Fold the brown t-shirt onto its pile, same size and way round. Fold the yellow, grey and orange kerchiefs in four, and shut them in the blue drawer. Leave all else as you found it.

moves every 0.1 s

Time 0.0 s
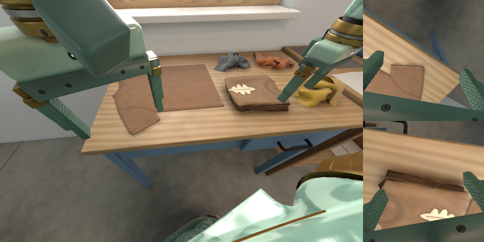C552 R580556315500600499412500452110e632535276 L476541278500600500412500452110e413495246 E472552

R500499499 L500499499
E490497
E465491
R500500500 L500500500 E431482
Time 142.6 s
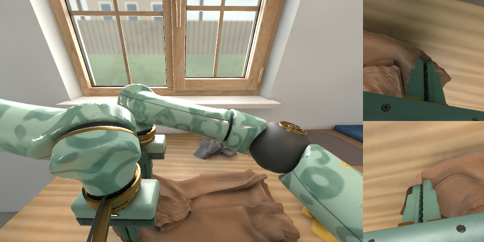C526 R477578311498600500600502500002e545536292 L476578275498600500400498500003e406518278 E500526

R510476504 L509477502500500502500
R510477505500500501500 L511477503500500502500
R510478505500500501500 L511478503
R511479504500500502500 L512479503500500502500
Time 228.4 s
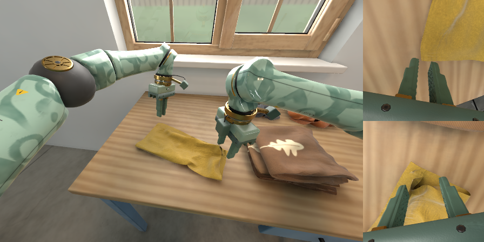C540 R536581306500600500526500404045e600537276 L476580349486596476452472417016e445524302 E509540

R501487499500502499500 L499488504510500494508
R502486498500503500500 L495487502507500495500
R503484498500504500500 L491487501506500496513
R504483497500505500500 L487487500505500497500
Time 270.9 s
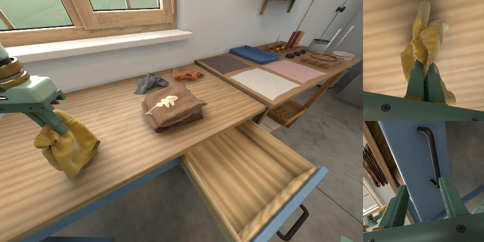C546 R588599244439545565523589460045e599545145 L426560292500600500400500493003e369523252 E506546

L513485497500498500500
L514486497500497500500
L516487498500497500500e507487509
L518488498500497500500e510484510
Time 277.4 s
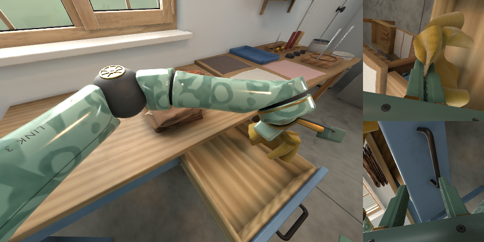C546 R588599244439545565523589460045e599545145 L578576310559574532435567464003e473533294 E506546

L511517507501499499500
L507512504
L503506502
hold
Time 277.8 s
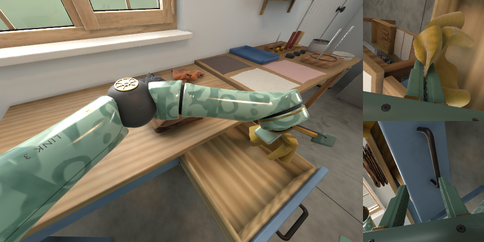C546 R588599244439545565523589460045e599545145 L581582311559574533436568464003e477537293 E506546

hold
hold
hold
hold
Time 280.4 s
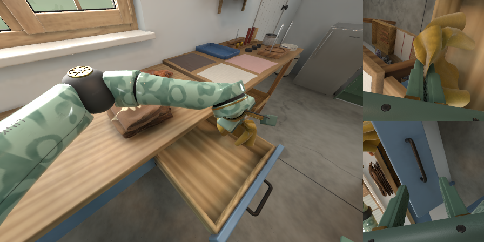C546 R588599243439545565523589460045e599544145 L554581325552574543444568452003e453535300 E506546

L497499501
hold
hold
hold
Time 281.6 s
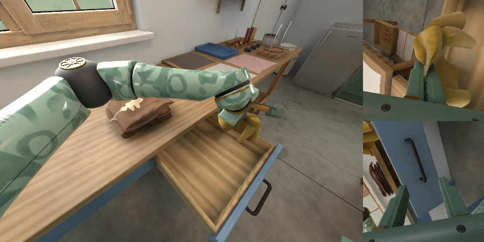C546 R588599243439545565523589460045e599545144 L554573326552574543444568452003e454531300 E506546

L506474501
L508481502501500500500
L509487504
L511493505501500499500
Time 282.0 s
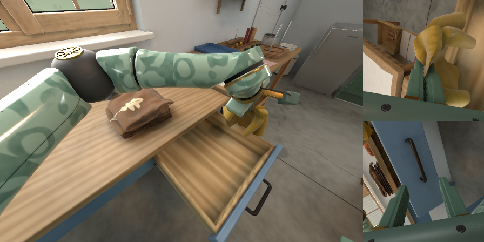C546 R588599243439545565523589460045e599545144 L557567327552574544444568453003e457526299 E506546

L513496506
L516498509
L518498511
L521498513
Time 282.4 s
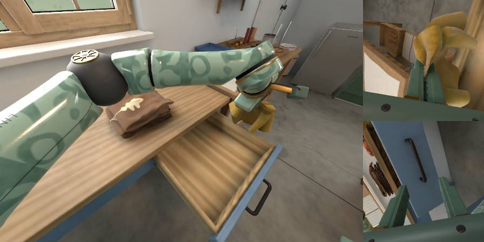C546 R588599243439545565523589460045e599544144 L565565332552573544444568453003e464527297 E506546

L523499515
L522499515
L521499514
L516499511
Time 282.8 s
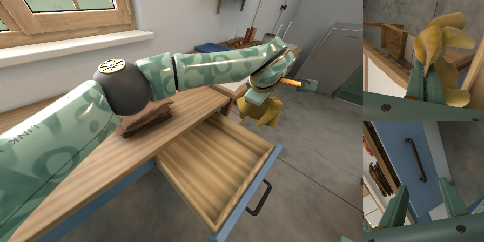C546 R588599243439545565523589460045e599544144 L574565338552573544444568453003e475529293 E506546

L512499507
L506499504
hold
hold
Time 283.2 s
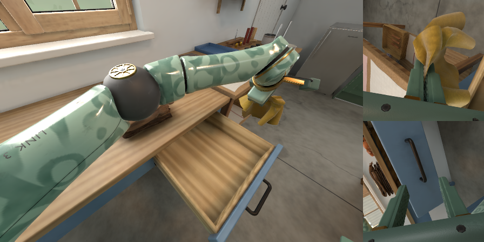C546 R588599243439545565523589460045e599544144 L576565340552573544444569453003e480530290 E506546

hold
hold
hold
hold
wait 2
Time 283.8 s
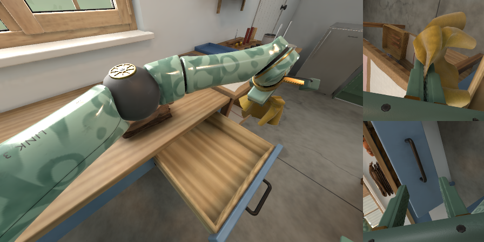C546 R588599243439545565523589460045e599545144 L576565340552573544444569453003e480530290 E506546

L500502500
L501505500499500500500
L501509500
L501512501
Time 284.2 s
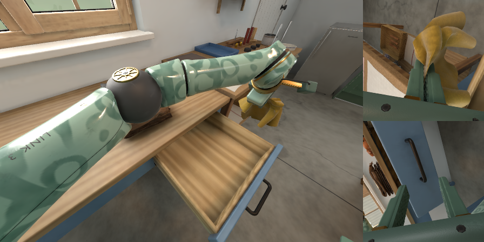C546 R588599243439545565523589460045e599545144 L576568340552573543444568453003e480531290 E506546

L501515501
L501516501
L501516501
L500515501
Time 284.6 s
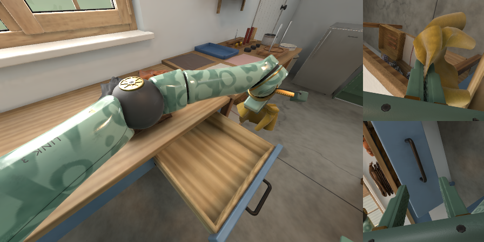C546 R588599243439545565523589460045e599544144 L577575340552573544444568453003e481535290 E506546

L500515500
L500514499
L499513498
L498512497
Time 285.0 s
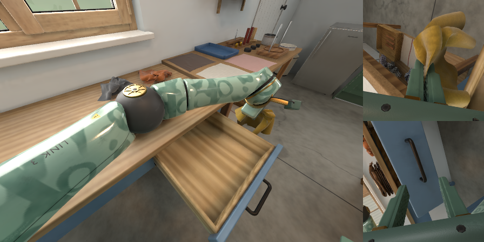C546 R588599243439545565523589460045e599544144 L577582340552573544444568453003e481538290 E506546

L494512496
L491511493
L489510491
L487509490
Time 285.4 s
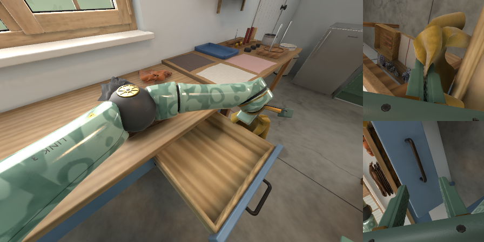C546 R588599243439545565523589460045e599545144 L574586337552573544444568453003e476540293 E506546

L487508490
L488507490
L488506490
L487505489
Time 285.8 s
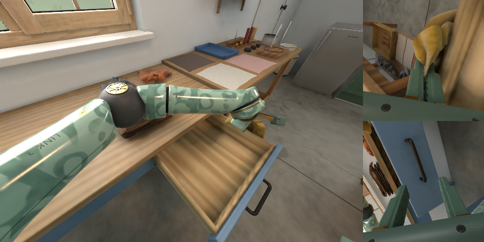C546 R588599243439545565523589460045e599545144 L568589333552573543444568453003e469541296 E506546

L487504489
L487504489
L488505490
L489506491
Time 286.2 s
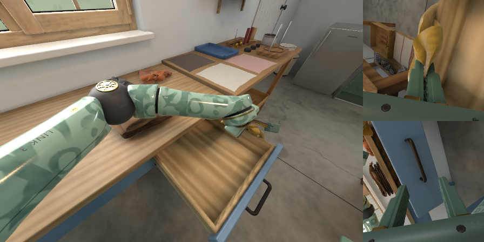C546 R588599243439545565523589460045e599545144 L563591329552573543444568453003e463541298 E506546

L490507492
L491509493
L492511493
L493513494
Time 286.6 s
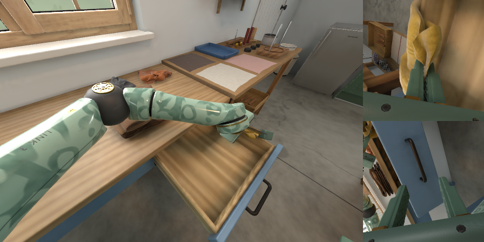C546 R588599243439545565523589460045e599545144 L559595325552573543444568453003e460543299 E506546

L493515494
L493515494
L493514494
L493515494
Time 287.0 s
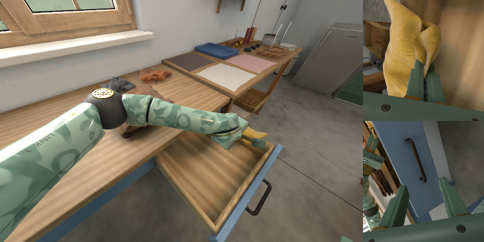C546 R588599243439545565523589460045e599545144 L556602323552573543444568453003e457546299 E506546

L492514494
L492513493500499501500
L491512492499499502500
L490511492498500503500
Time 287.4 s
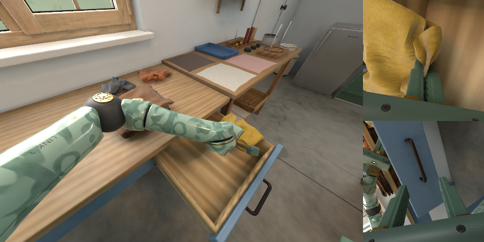C546 R588599243439545565523589460045e599545144 L553608320551575543443566452003e456549299 E506546

L490510493497500503500
L491508494498500502500
L494506494499500502500
L496504495499500501500
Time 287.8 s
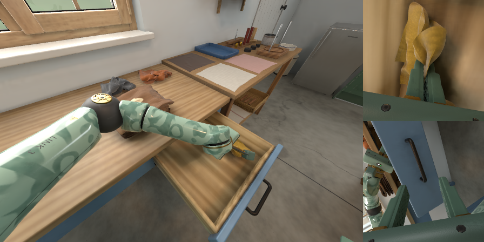C546 R588599243439545565523589460045e599545144 L549612317548578541441563450003e454550300 E506546

hold
hold
L499499500
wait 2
L499500498
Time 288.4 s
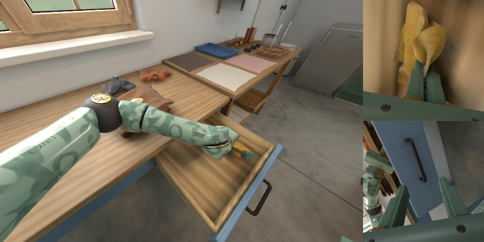C546 R588599243439545565523589460045e599545144 L549612317548578540441563449003e453550300 E506546

L497501497
L494501495
L492502494
L491503493
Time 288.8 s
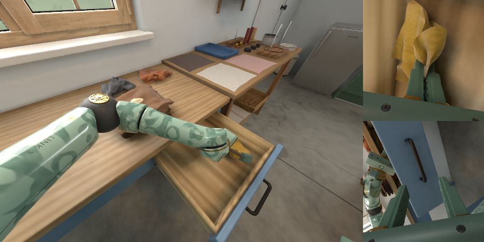C546 R588599243439545565523589460045e599545144 L547612315548578540441563449003e452550300 E506546

L490503491
L490503492500500501500
L491503493
L494502495
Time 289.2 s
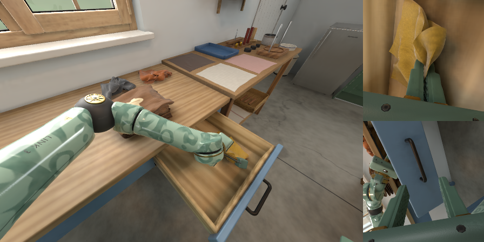C546 R588599243439545565523589460045e599545144 L543614312548578540440562450003e449550300 E506546

L495501496501500500500
hold
L499500499
hold
hold
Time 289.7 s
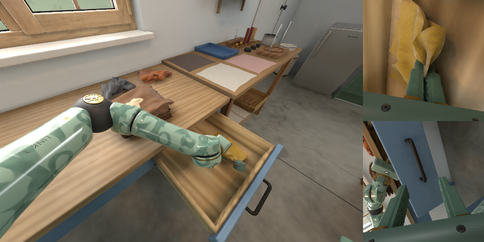C546 R588599243439545565523589460045e599545144 L542614311548578541440563450003e448551300 E506546

L500499500500500500522
hold
hold
hold
hold
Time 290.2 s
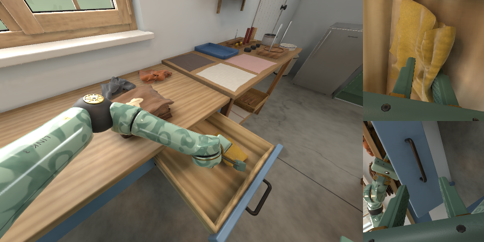C546 R588599243439545565523589460045e599545144 L542614311548578541440563450025e448551300 E506546

L498498498
L495496496
L492493494
L490491492500500500505
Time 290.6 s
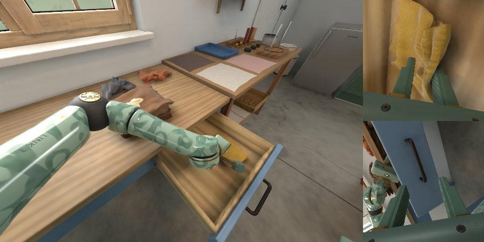C546 R588599243439545565523589460045e599545144 L539612309548578541440563450026e446549301 E506546

L489489490
L488487489
L488485490
L488484490
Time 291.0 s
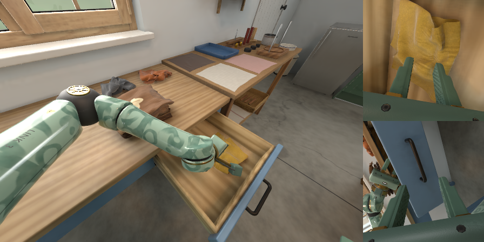C546 R588599243439545565523589460045e599545144 L535607305548578541441563450030e442545301 E506546

L489484490
L490483491
L490482492
L490482492
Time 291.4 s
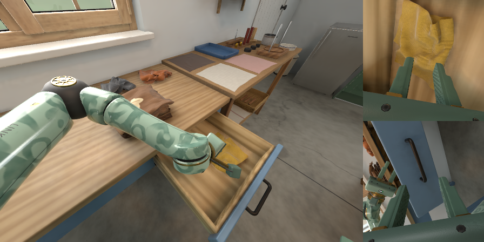C546 R588599243439545565523589460045e599545144 L530600301548578541440563450030e439540302 E506546

L491482492
L492482493
L492481493
L492481493
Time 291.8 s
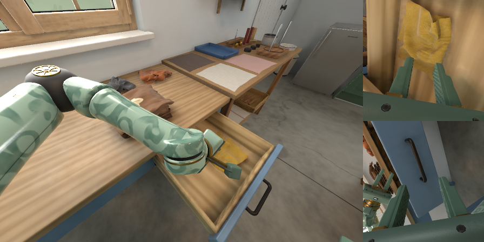C546 R588599243439545565523589460045e599545144 L527592298548578541441563450030e436535301 E506546

L493480494
L493480494
L494480494
L494480494
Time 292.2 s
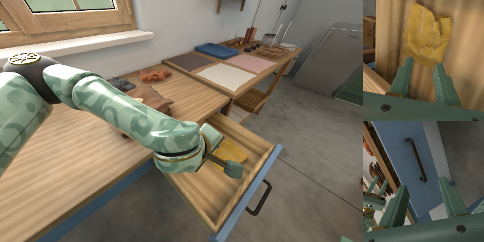C546 R588599243439545565523589460045e599545144 L524584296548578541441563450030e433529301 E506546

L495481495
L496483496
L497487498
L498491498
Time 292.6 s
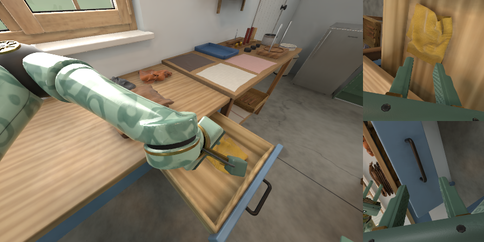C546 R588599243439545565523589460045e599545144 L523577294548578541441563450030e431524300 E506546

L499495499
hold
hold
hold
L496496502498500500500
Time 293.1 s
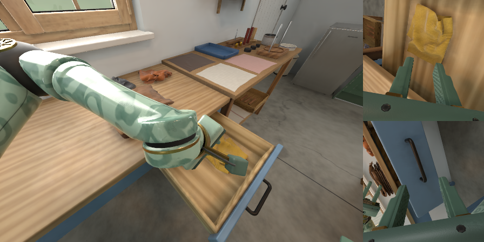C546 R588599243439545565523589460045e599545144 L522577294548578541441563450030e431524300 E506546

L492491505496498499500
L486486508494496498500
L482483509492495498500
L477478511490494498500
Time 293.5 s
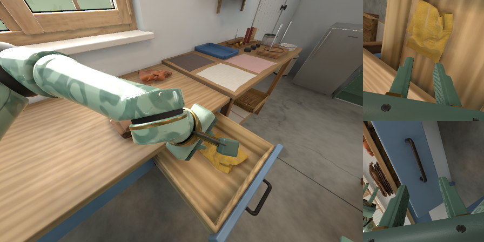C546 R588599243439545565523589460045e599545144 L517572297548580537444560442030e422523298 E506546

L474476512489494497500
L472476511488493497500
L472477509488493497500
L472477507488493498500
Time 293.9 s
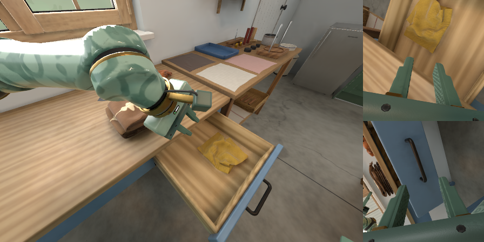C546 R588599243439545565523589460045e599545144 L506562302548583528453551428030e408523293 E506546

L471478507488493498504
L471480506488493497500
L471480504488493497500
L470481502487492497500
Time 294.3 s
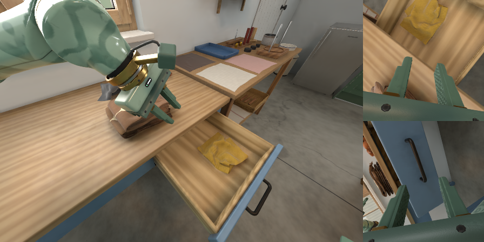C546 R588599243439545565523589460045e599545144 L494553304549585518463539415034e397523287 E506546

L469481501487492497500
L468482500486492497500
L467482498486492497500
L466483495486492498500
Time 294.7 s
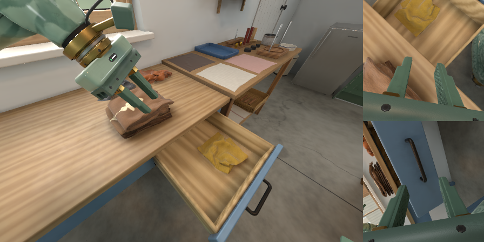C546 R588599243439545565523589460045e599545144 L480546304552585507476523406034e388524280 E506546

L465484494486492498500
L468486493487492497500
L472488494489493498500
L478492494492495499500
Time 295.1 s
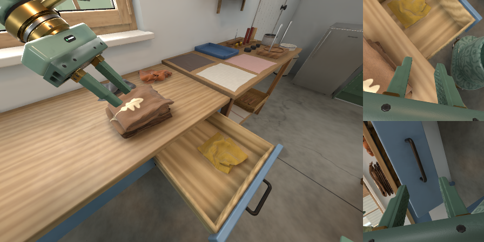C546 R588599243439545565523589460045e599545144 L468540302555583498486507401034e380526272 E506546

L485494496494497499500
L493497497
L498499499
hold
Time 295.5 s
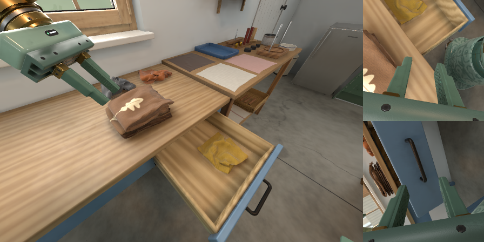C546 R588599243439545565523589460045e599545144 L463538300557582495490500400034e378526269 E506546

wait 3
R500499501
R500498503502501501500
R500496507504501501500
R500495511505502502500
